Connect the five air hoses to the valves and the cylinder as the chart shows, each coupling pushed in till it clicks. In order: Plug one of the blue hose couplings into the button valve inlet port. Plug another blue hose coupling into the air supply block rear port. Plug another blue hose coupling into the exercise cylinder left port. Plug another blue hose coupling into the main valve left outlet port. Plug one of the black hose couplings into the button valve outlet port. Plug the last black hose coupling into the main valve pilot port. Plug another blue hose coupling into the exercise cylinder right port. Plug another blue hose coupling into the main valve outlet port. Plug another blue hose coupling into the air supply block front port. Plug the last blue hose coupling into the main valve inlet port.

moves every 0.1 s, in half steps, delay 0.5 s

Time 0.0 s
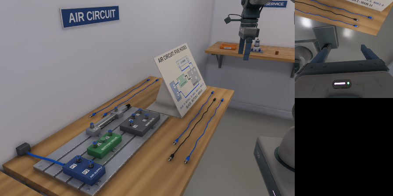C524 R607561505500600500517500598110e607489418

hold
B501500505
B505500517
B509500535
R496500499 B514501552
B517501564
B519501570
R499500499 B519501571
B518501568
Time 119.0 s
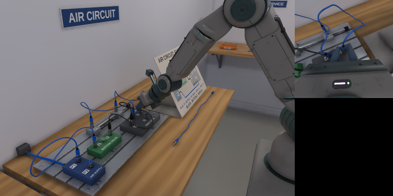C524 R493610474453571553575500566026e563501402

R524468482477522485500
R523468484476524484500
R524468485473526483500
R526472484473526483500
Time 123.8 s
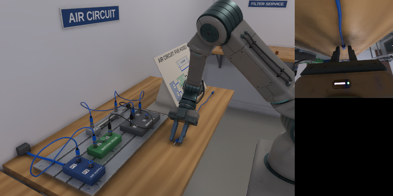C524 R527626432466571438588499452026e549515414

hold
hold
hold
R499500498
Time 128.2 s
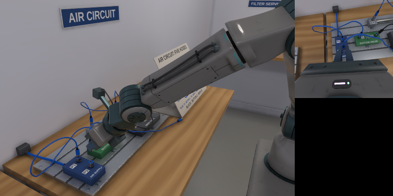C524 R459599387441573534550500587011e567510351

hold
hold
R503512500
R503524500
R502530499
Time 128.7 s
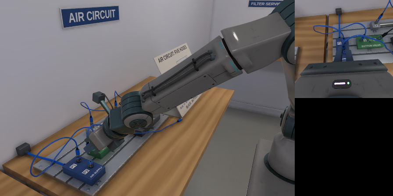C524 R458600388438571534547500588011e567510350

R500528500
R501524502
R500522500
R500518500
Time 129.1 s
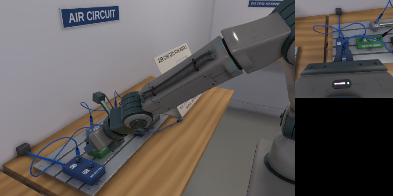C524 R459602388438571534548500588011e566512350

R502518499
R500524500
R500526500
R500526500
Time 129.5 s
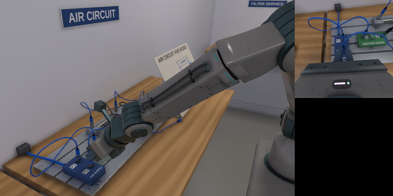C524 R459608388438571534548500588011e564514348

R500518500
R500512500
R500506500
hold
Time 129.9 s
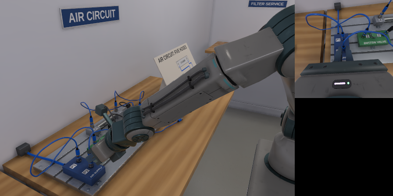C524 R459609388437570534548500588011e563516346

hold
hold
R500500500500500500500
hold
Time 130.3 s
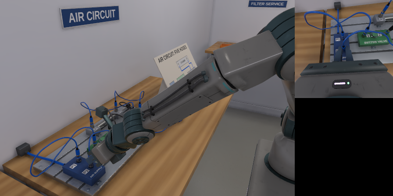C524 R459610388437570534548500588011e563516347

hold
hold
R500500500500500500515
hold
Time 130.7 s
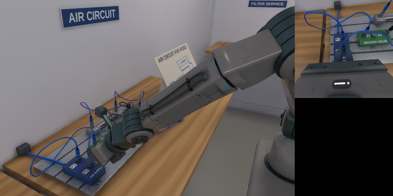C524 R459610388438570534548500588011e563516347

hold
R507496496499500498500
R519488492
R532474489497496497500
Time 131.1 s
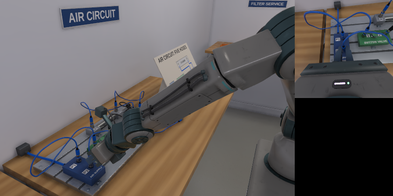C524 R459610388438570534548500588026e563516347

R541464489495494494500
R547450497494488490500
R554442502494484484500
R556438513493480480500
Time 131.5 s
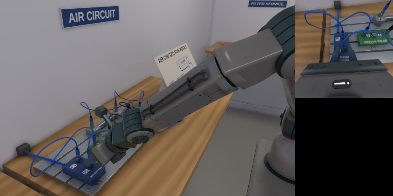C524 R460609387438571534548500588026e565515347

R553440526492476475500
R548442535491472474500
R546446542492472472500
R543454548495472473500
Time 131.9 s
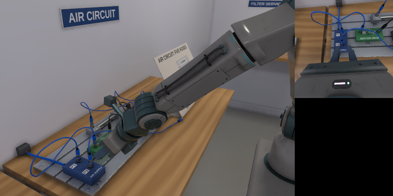C524 R470600385441576526540500591026e575502358

R541466549497472471500
R541476552497472471500
R542484556497472471500
R542490559498472470500
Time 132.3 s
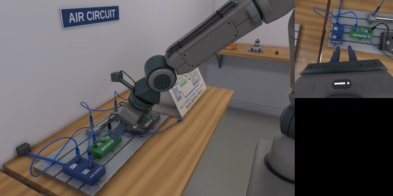C524 R480588392453587512523500597026e584491382

R543494560501472470500
R543498560504472471500
R544500562505474472500
R543504560505474472500
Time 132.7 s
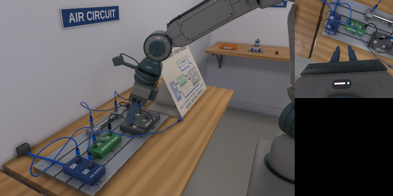C524 R489582403470595501502499600026e587490390

R543508560507472471500
R543512560510472471500
R543516560511472473500
R542522559512472474500
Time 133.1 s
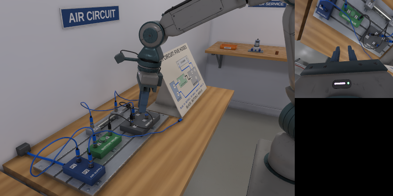C524 R498581415490599499482500598026e584491394

R539530556513472476500
R538538554513474476500
R538540554516474476500e468516496
R537544553516472476500
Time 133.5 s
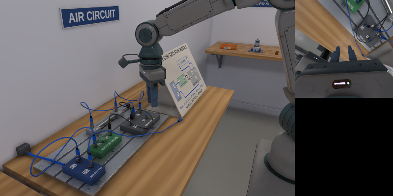C524 R506583426508600503465500594026e580492396

R535546551518472477500
R535548554519472479500
R534550553520472480500
R534552550521472482500
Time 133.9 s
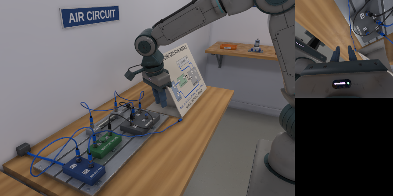C524 R515591440525595517445500583026e573495397

R534552550521472482500
R533546545520474483500
R529542541520476486500
R523536533518480490500
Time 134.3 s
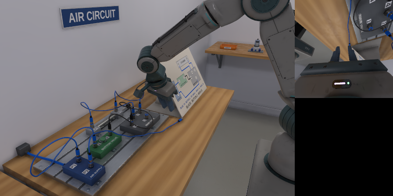C524 R523601451534587535429500570026e567499396

R518528527514486491500
R511516517509492495500
hold
R500500500500498500500
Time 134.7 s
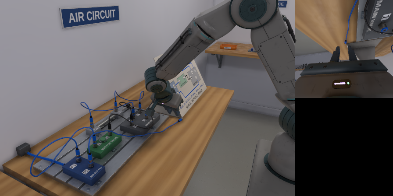C524 R529610460536578552418500557026e562502395

hold
hold
R507508512
R513516525
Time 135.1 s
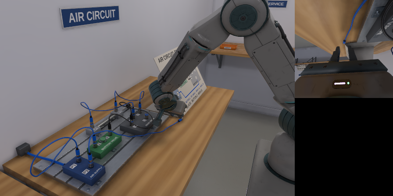C524 R532615465535571562413500549026e557505392

R519524539
R522528542
R521532540e472524510
R516532531e471524506
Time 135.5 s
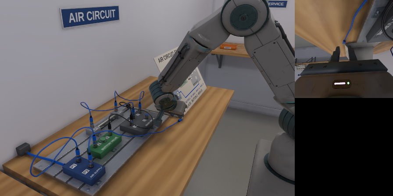C524 R533615465534571561413500549026e556506393

R510524518e480518504
R505514509501500502500e490512503
R501510504e493508501
R501508502e494506502
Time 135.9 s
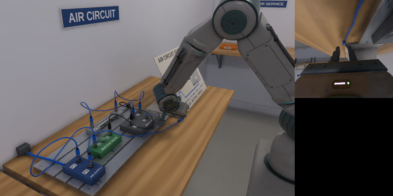C524 R537621474535571561413500549026e552509396

R501508502
R500508500
R499508498
R499510498
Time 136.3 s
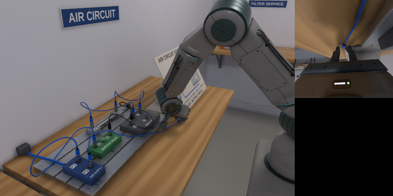C524 R538625476534571562413499549026e549512397

hold
hold
R499510498498500501475
hold
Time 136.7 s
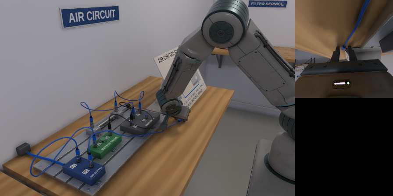C524 R538626477534570562413499549025e548513397

hold
hold
R494504502
R493492498498500504500
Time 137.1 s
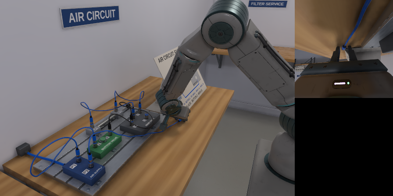C524 R539626476535570562413500549023e548513397

R495478491494502505500
R503464485490506506500
R505458481486508509500
R502456480482512513500
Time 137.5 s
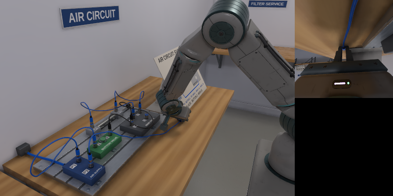C524 R539626476535570562413500550011e548513397

R498456479479516515500
R493460482476520518500
R486466486474520519500
R480470488474520519500
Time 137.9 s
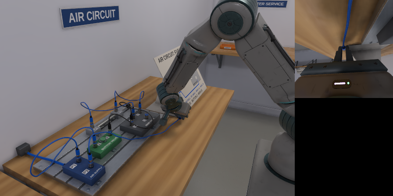C524 R539620473534576556415499552011e556506399

R475472489476520521500
R473472489477522522500
R471472490478522524500
R469472492478520524500
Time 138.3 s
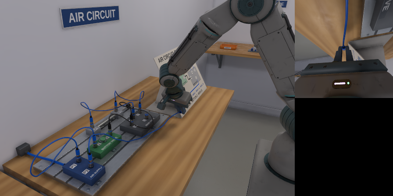C524 R537611469530588538422499563011e568499405

R469474492479520525500
R468474490481520527500
R469474492482520525500
R467472491483520527500
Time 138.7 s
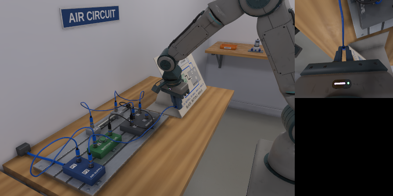C524 R531605467519596519433499574011e574496409

R468474493483522527500
R468476493485522528500
R465482493485520528500
R464484494488520529500
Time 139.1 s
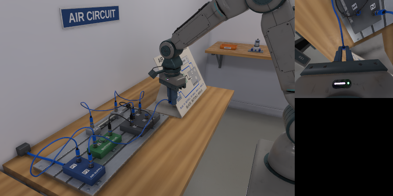C524 R525600465503600503445499584011e579495412

R465488496489520530500
R463492497489520530500
R465500498490520532500
R467508499492520531500
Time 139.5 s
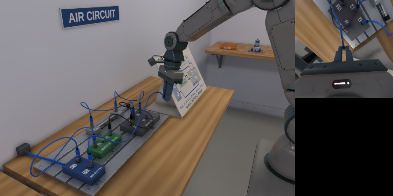C524 R517595463483598493459499591011e583493414

R470512499493522532500
R470516499495522531500
R474518501496520529500
R477518501496516527500
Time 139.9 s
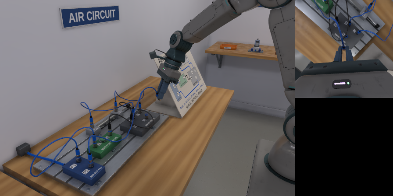C524 R510594463461591489473500596011e586493415

R482516500497514524500
R486514499498512520500
R492510499500508513500
hold
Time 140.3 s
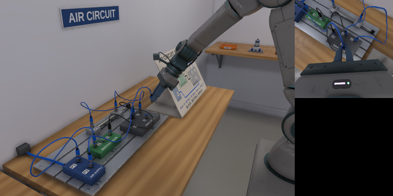C524 R503597462440580494488499599011e587493418

hold
hold
R500510506
R499520511
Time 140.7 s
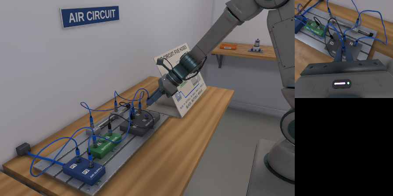C524 R500600462430571498497500600011e587494422

R499526511
R500524506
R501520502500502500500
R500516500
R499508496
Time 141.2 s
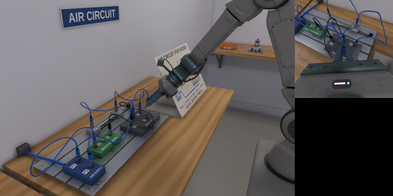C524 R500601463429571498497499600011e586495424

R497504490
R497500490
R496500493
R499504496
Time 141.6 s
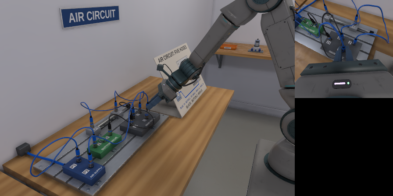C524 R500605464429571499498499600011e584496426

R502512499
R500516500
R498518501
R500522500
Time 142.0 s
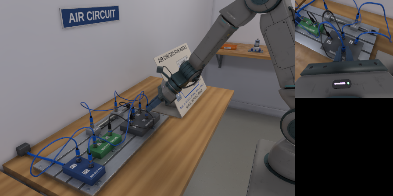C524 R500607463429571499498499600011e584497426

R500524500
R500522500
hold
R500516500
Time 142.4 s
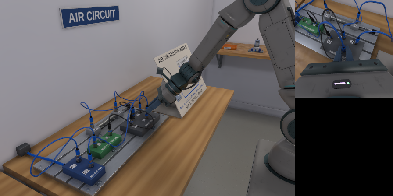C524 R500608463429570499498499600011e583498427

R500512500
hold
R500510500
hold
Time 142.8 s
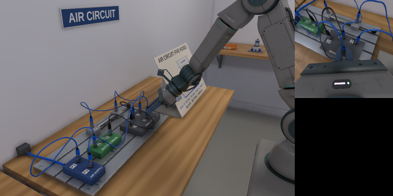C524 R500609463427569499498499600011e582498428

hold
R500500500
R500490500499502498500
R502480499499510498500
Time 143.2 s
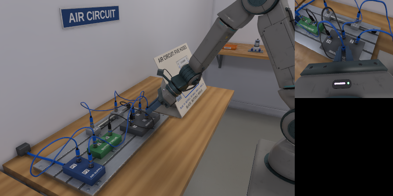C524 R500609463428570499498499600011e582498428

R500474497500520500500
R499478498500530500500
R498482501501536502500
R500486500500538500500
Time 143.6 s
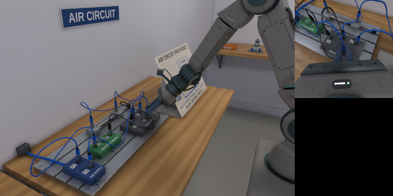C524 R500609463429570499498500600011e583498427

R502486499500538500500
R502488499500540500500
R502488499500538500500e479494434
R502490499498532501500e476498437
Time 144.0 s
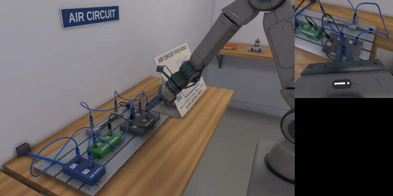C524 R499605463430570510514500599011e585494420

R500490500498526501500e479500447
hold
hold
R501500502500502500500
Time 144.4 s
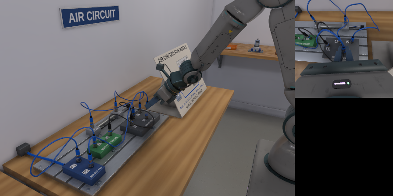C524 R500602462435570530541500591011e583492409

R500500500
hold
hold
hold
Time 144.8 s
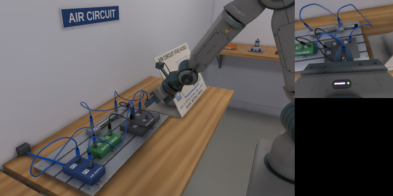C524 R500600462440570538554500584011e580492403

R498512501
R498524504
R498530504
R501526502e469514492
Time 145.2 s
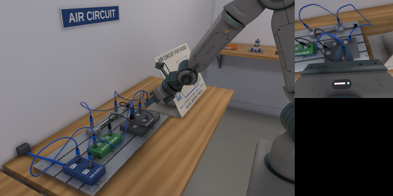C524 R500600462440570539555500584011e580492402

R502524499
R499520498
R500518503
R500518500e477512491
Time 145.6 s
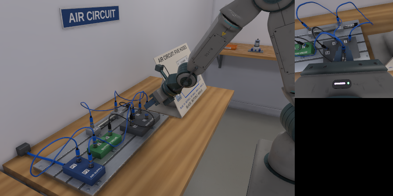C524 R499603463440570539555500584011e578493403

R498524501e473514489
R498526501e472514492
R498524501e480512498
R498522501e486508502
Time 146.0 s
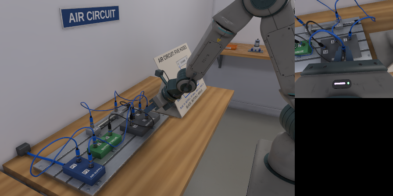C524 R500608463440570539555500584011e572496401

R500510500e497502500
R500506500e499502498
R500504500e499502498
hold
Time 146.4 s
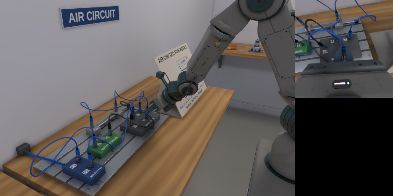C524 R500610463439568539555500584011e568498399

hold
hold
R500500500500500500500
hold
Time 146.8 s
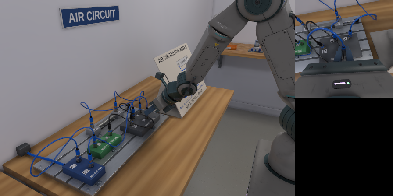C524 R499610463440570539555500584011e568498399

hold
hold
R500500500500500500515
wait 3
R503498497
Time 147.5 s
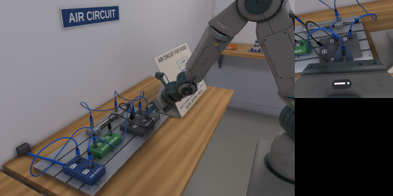C524 R499610463440570539555500584011e568498399

R512492493499500498500e512494490
R524482488500498500500e523486481
R531466484501496502500e539478475
R538450483504492505500e559472477
R542434485505488509500e587464492
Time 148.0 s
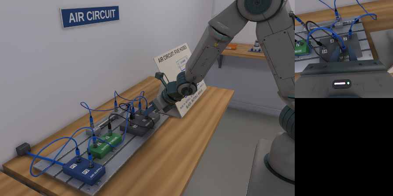C524 R500610463440570539555500584026e568498399

R542424488506484513540
R542420494507482515540
R536424496507482515540
R529436497506484510526
